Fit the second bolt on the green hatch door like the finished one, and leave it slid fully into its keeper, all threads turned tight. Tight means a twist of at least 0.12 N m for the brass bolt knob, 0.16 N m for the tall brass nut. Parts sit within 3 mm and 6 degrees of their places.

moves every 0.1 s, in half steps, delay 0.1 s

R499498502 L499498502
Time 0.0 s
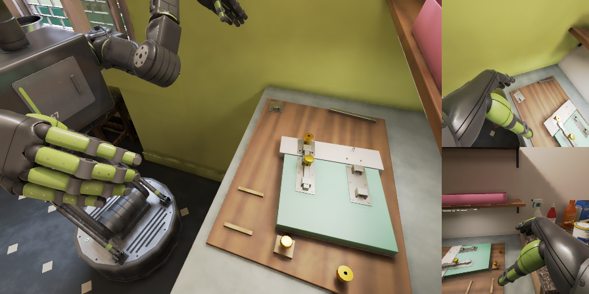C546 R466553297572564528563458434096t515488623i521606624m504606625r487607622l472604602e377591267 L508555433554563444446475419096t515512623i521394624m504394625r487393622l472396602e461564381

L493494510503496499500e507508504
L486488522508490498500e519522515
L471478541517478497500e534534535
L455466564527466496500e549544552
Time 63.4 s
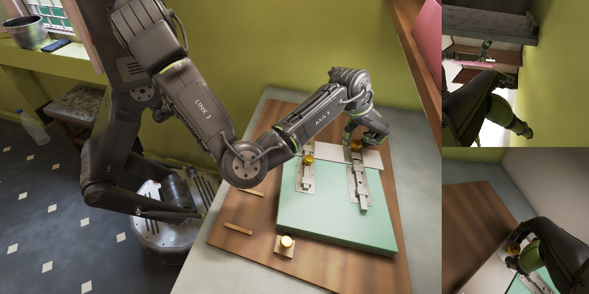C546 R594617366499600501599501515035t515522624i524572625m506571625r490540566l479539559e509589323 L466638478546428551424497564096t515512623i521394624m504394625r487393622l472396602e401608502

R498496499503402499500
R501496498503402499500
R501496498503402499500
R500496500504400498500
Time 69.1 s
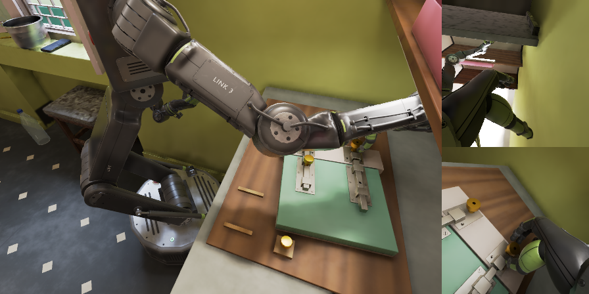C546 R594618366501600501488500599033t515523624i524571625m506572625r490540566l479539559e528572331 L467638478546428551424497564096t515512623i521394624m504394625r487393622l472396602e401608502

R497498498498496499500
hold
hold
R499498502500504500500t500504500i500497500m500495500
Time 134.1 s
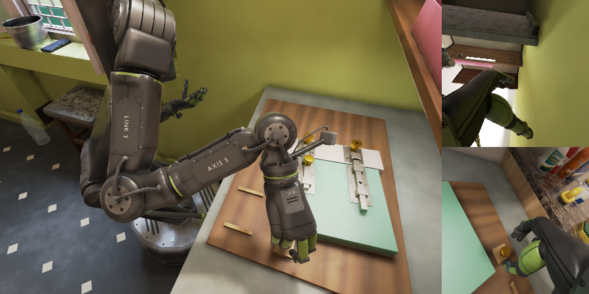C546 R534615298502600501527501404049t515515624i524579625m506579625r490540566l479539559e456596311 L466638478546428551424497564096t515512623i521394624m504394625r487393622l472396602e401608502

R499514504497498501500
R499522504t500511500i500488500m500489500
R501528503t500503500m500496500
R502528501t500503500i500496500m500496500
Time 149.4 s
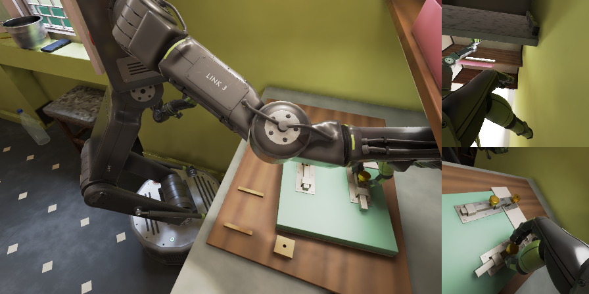C546 R587615336502600500473501596030t515524624i524569625m506568625r490540566l478540559e523566320 L467638478546428551424497564096t515512623i521394624m504394625r487393622l472396602e401608502

R497498501500506500500t500503500i500496500m500496500
R497498501500506500500t500503500i500497500
R497498501500512500500t500503500
R498500499498546499500i500498499m500498499e458502455
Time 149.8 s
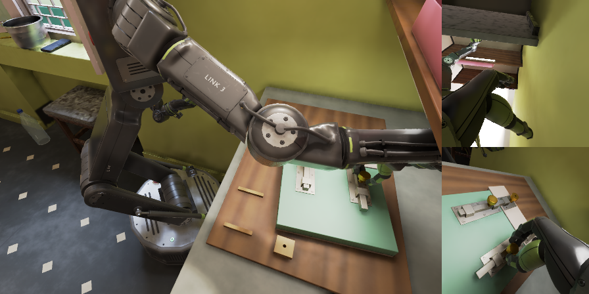C546 R587615336502600500478501598022t515528624i524564626m506564625r490540566l478540559e522567319 L467638478546428551424497564096t515512623i521394624m504394625r487393622l472396602e401608502

R498500499498584499500t501510497i499494498m500495498r500501498l501500498
R497496498500600500500t501516495i498491497m500492497r500500497
R498494499501600498500t502518494i498491497m499491496l501501497
R499494502501592498500t502519494i498489497m499489496r500500497
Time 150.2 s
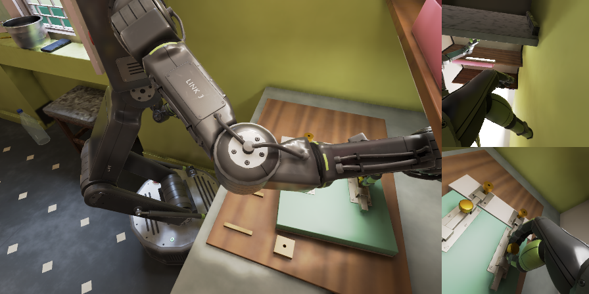C546 R586615335501600499538501592018t515530624i524563625m507564625r490540564l479540557e509566306 L466638478546428551424497564096t515512623i521394624m504394625r487393622l472396602e401608502

R499494504501582498500t503518494i499490497r500500497l501500498
R499494504501576498500r500500497l500500498
R499496504501566498500t503516495i499492498m500491497r500500497l500500498
R501496506501558498500t502514496i499493498m500492497l500500498
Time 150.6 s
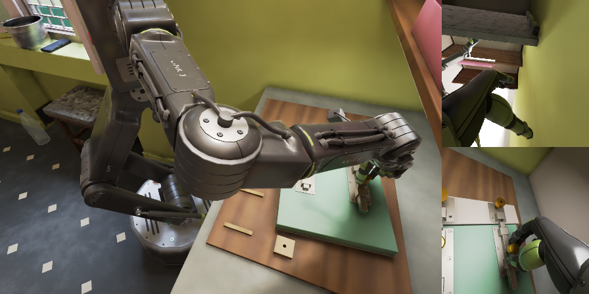C546 R586615335501600500584499555018t515530624i524562625m506563625r490540561l479540555e499549295 L466638478546428551424497564096t515512623i521394624m504394625r487393622l472396602e401608502

R499496504502556501500t502512496i499494498m500493497r500501497l500501498
R498496503502560501500t502509498i499496499m500495498l500501498
R498496503500570500500t502507498i499497499l500501498
R498496503500578500500m500495498r500501499
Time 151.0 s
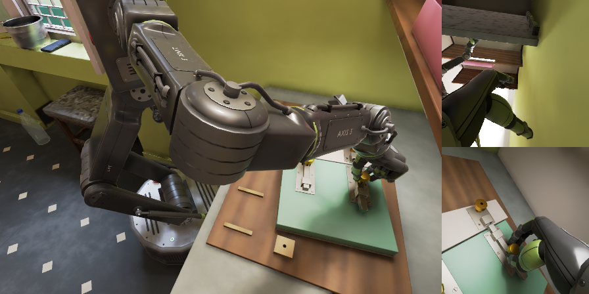C546 R586615336500600501599499514019t515529624i524562625m506564625r490541557l478541552e500542295 L467638478546428551424497564096t515512623i521394624m504394625r487393622l472396602e401608502

R499498502500588500500
R501498503500598500500r500501499
R499498504499604502500t501509498i499495499m500494498r500501499
R499498504499606502500t501511497
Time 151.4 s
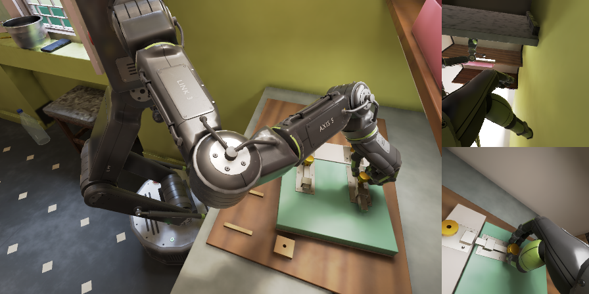C546 R586615336502600503585500448019t515529624i524562625m506564625r490542556l478542551e501564300 L466638478546428551424497564096t515512623i521394624m504394625r487393622l472396602e401608502

R498496506499574502500r500501499
R498496506499532502500t502510497
Rt502509498
Rt502508498i499496498
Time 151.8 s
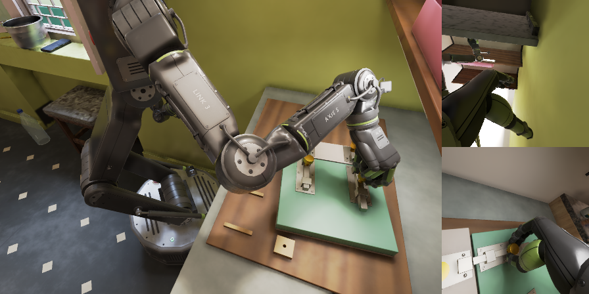C546 R587615336502600502555501416019t515530624i524562626m507564625r490543556l478542551e509577312 L467638478546428551424497564096t515512623i521394624m504394625r487393622l472396602e401608502

Rt501507499i499496499m499495498
R496496502499498502500t500503499i500498499m500498499
R496496502499494502500t500500499i500501500m500501500
R497498501500464500500t500498500i500503500m500503500
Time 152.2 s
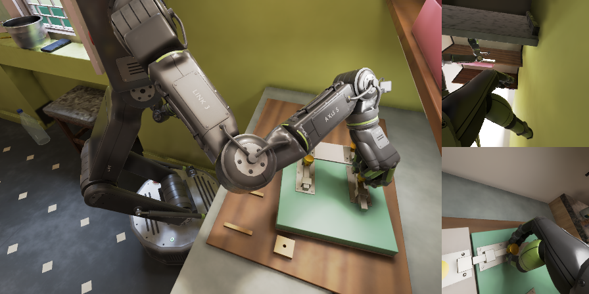C546 R586615336501600502556501417020t516529624i524562625m506564625r490543556l478542551e509577313 L467638478546428551424497564096t515512623i521394624m504394625r487393622l472396602e401608502

R497498501500424500500t500496500i500505500m500505500e458438434
R497498501502400501500t500493500i500508500m500507500r500499502l500499501
R497498501502394501500t500496500m500505500r500498506l501498505
R498496503503404499500r500499504l500499504
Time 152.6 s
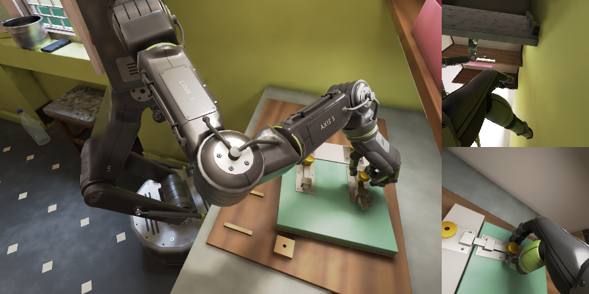C546 R586615336500600501592500462032t516523624i524570625m506570626r490542557l478541552e502565301 L466638478546428551424497565096t515512623i521394624m504394625r487393622l472396602e401608502

R499494504503418499500i500501500r500498504l500499503
R501496506501426498500i500499500r500499505l500500502
R502498504501434498500
R503496499501440498500l501500502
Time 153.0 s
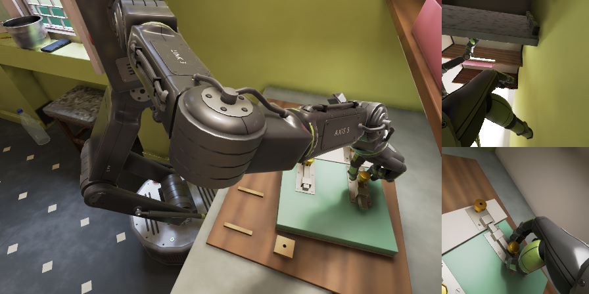C546 R586615337500600500597500523034t516523624i524571625m506572625r490540564l478540556e499543295 L466638478546428551424497564096t515512623i521394624m504394625r487393622l472396602e401608502

R503496499500442500500r500500502e499532502
R503496499500442500500l500500502
R499498502502432501500
R499498502500424500500
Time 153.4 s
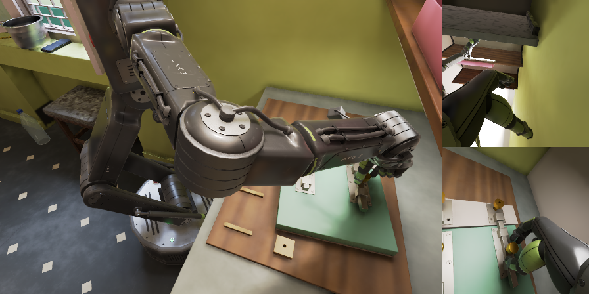C546 R587614335501600500578500562034t516523624i524571625m506572625r490540566l479540558e499548295 L466638478546428551424497564096t515512623i521394624m504394625r487393622l472396602e401608502

R499500504500418500500l501499501
R501500503498408499500
R501500503498400499500
R501500503498396499500
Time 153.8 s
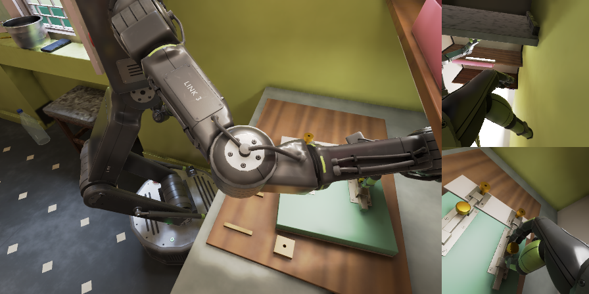C546 R587615335502600500524500597034t516523624i524571625m506572625r490540566l479539559e507566305 L466638478546428551424497564096t515512623i521394624m504394625r487393622l472396602e401608502

R498496503499408502500
R496494502499448502500
R497496498497484501500
hold
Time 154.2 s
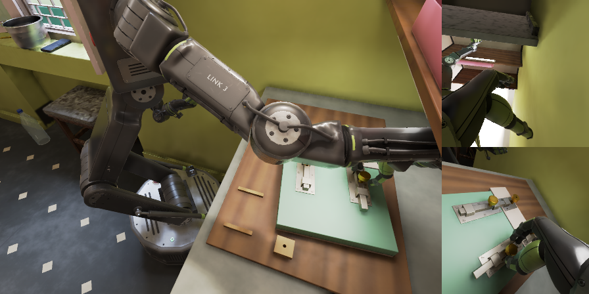C546 R587615336502600500472500596034t516523624i524571625m506572625r490540566l479539559e523567320 L467638479546428551424497564096t515512623i521394624m504394625r487393622l472396602e401608502

hold
hold
R499498502498502499500t499501501i500497500m500497500e498494496
R499498502500504500500t499503501i500495500m500495500
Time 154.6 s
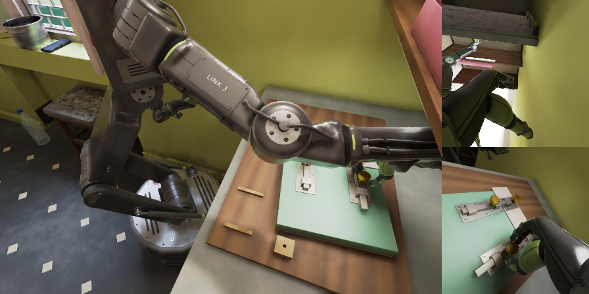C546 R587615336502600499472501596033t516523624i524571625m506572625r490540566l479539559e524566320 L466638478546428551424497564096t515512623i521394624m504394625r487393622l472396602e401608502

R498498499500506500500t500504500i500495500m500495500
R497500501500506500500t500506500i500495500m500495500
R497498501500506500500t500502500i500499500m500499500
R499498502500512500500t501510498i499495499m500495498r500501498l500501499
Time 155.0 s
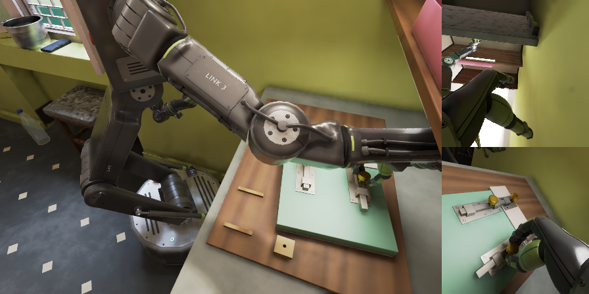C546 R587616336501600500476501597023t515528624i524565625m506565626r490540566l479539559e523566319 L467638478546428551424497564096t515512623i521394624m504394625r487393622l472396602e401608502

R500498500498548499500t502519494i498491497m500491496r500500497l500500497
R498498499498586499500t502521493i498490497m500490496
R497496498500600500500t502519494r500500497l501500497
R497496498501600498500t502517495r500500497e415454422
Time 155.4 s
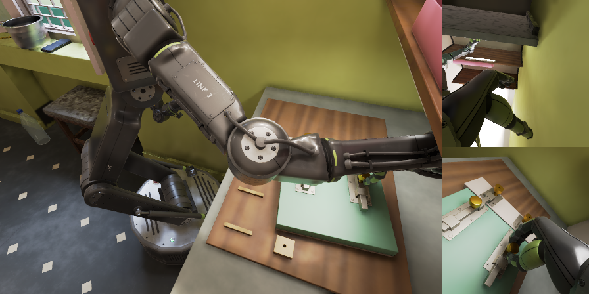C546 R587615335501600499521501598018t515531624i524563625m507564625r491540564l479539557e513567310 L467638478546428551424497564096t515512623i521394624m504394625r487393622l472396602e401608502

R499496502501590498500t502516495l501501498
R499496504501582498500t502515495i499491497m499492497r500500497l500500498
R499496504501574498500t502514496i499493498m499493498l500500498
R499496504500566500500t502513496r499500497l500500498
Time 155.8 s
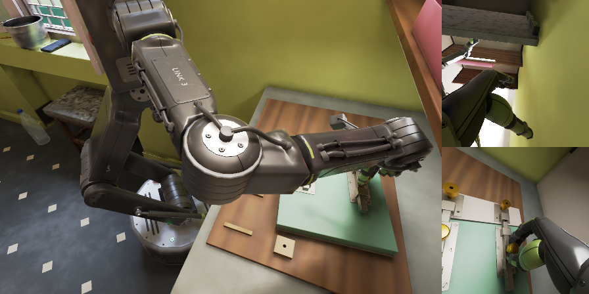C546 R586615335501600500576499565018t515531624i524563625m506564625r491540560l479540554e500555297 L466638478546428551424497564096t515512623i521394624m504394625r487393622l472396602e401608502

R499496504500560500500m500494498l500501498
R499496504500558500500t502512497i499494498r500501498
R498498503500560500500t502511497l500501499
R499498502501568498500t502510497m500495498r500501499
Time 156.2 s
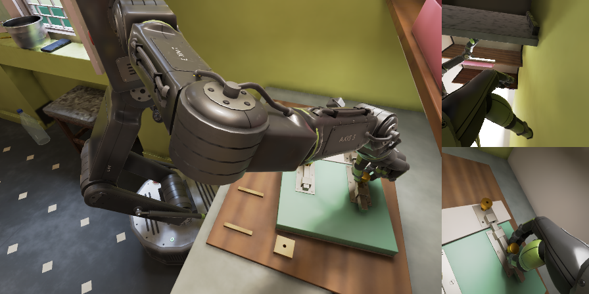C546 R586615336500600501597500526018t514530624i524563625m506564625r490540557l479540552e500542295 L466638478546428551424497564096t515512623i521394624m504394625r487393622l472396602e401608502

R499496502501574498500r499501499l500501499
R499498502500586500500
R501498503499598502500t503511497m500494498r500502499
R501496503499604502500
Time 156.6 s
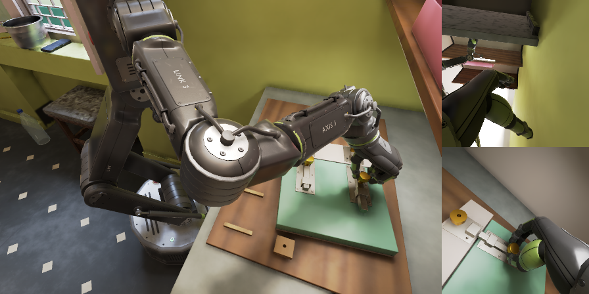C546 R586615336501600502594499467019t514530624i524563625m506564625r490541556l478542551e499556297 L466638478546428551424497564096t515512623i521394624m504394625r487393622l472396602e401608502

R499498504500606500500t503512497
R498496506500578500500t502512497
R498496506499536502500
hold
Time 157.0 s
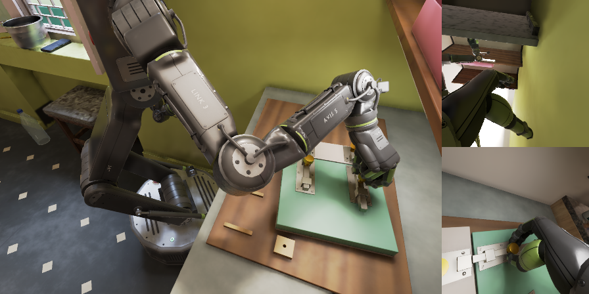C546 R587615336502600502556500417018t515530624i524563625m506564625r490543556l478542551e508576311 L467638478546428551424497564096t515512623i521394624m504394625r487393622l472396602e401608502

hold
Rt502510497i499495499m500495498
R499496502500498500500t501505499i499497499m500498499
R499496502500488500500t500499500i500500499m500501500
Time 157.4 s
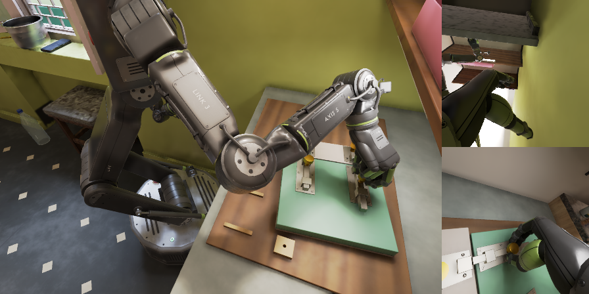C546 R587615336502600502555501416019t515530624i524563625m506564625r490543556l478542551e509577313 L466638478546428551424497564096t515512623i521394624m504394625r487393622l472396602e401608502

R499496502500452500500t500498500i500502500m500502500
R497498501501414503500t500496500i500504500m500504500
R496498499501398503500t500494500i500507501m500506500r500499502l500499502e452402425
R497496501500396500500r500499504l500499503
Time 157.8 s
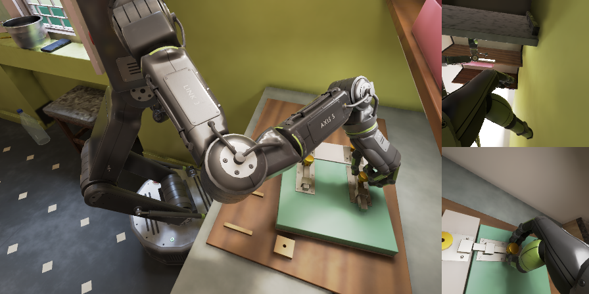C546 R586615336500600502586501449025t515527624i524566625m506567625r490543556l478542551e504570305 L467638478546428551424497564096t515512623i521394624m504394625r487393622l472396602e401608502

R498496503501406498500r500497505l500498506
R499496504503420499500r500499506l500499504
R502496504503430499500
R502498501501434498500r500501503l501500502
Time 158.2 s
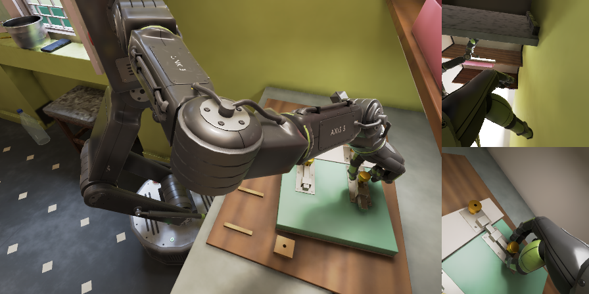C546 R586615336500600501599500513034t515523624i524571626m506571625r490540563l478540556e499547295 L466638478546428551424497564096t515512623i521394624m504394625r487393622l472396602e401608502

R501498498500440500500r500500502
R501498498500444500500r500500502e499540502
R502498501500440500500l500500502
R501498503500430500500
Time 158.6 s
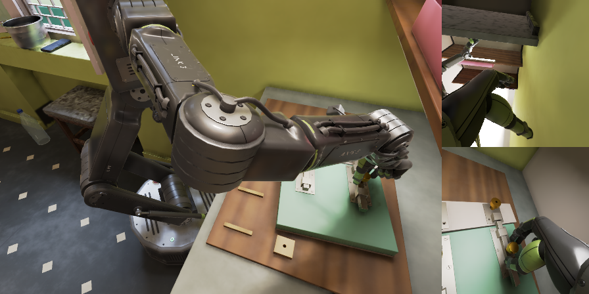C546 R587615335501600500584499555034t515522624i524571626m506571625r490541565l479539558e499546295 L466638478546428551424497564096t515512623i521394624m504394625r487393622l472396602e401608502

R498500503500422500500
R501498503500414500500
R501498503500406500500
R501500503498398499500
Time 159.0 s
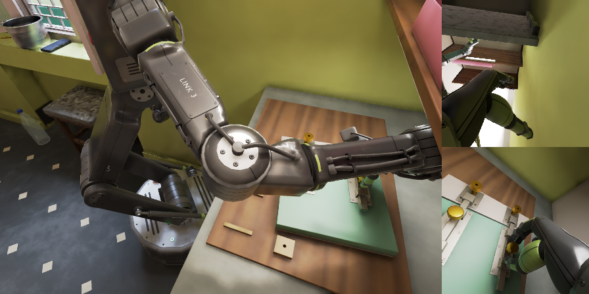C546 R587615335501600500538499593034t515522624i524571626m506571625r490541566l479539560e505563302 L466638478546428551424497564096t515512623i521394624m504394625r487393622l472396602e401608502

R499500502498394499500
R499496502497418501500
R499494502497460501500
hold
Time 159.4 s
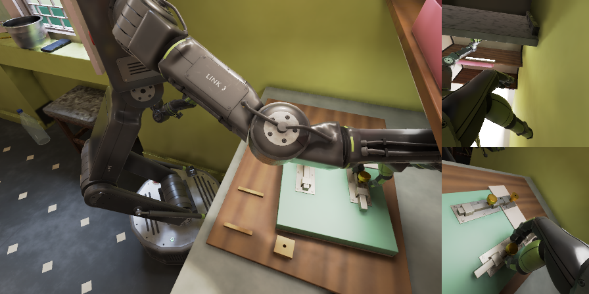C546 R587616336502600500473501596034t515522624i524571626m506571625r490541566l479539560e523566319 L467638479546428551424497564096t515512623i521394624m504394625r487393622l472396602e401608502

hold
R497498498
hold
R497498501
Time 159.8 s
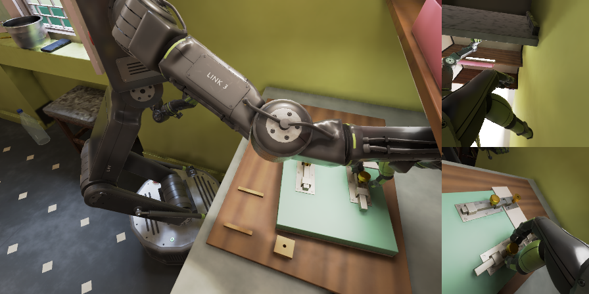C546 R587616336502600500472501596034t515522624i524571626m506571625r490541566l479539560e524566321 L466638478546428551424497564096t515512623i521394624m504394625r487393622l472396602e401608502

hold
hold
hold
R498496499500502500500t500505500i500494500m500495500
R497496501500504500500
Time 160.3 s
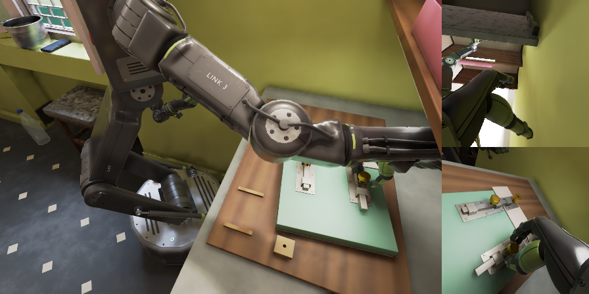C546 R587616336502600499472501596034t515522624i524571626m506571625r490541566l479539560e523566320 L467638478546428551424497564096t515512623i521394624m504394625r487393622l472396602e401608502

R497496501500506500500i500494500m500495500
R499498502500506500500t500504500i500496500m500496500
R499498502500506500500t500502500m500499500
R497498501500512500500t501512497i499493498m500495498r500500498l500500498
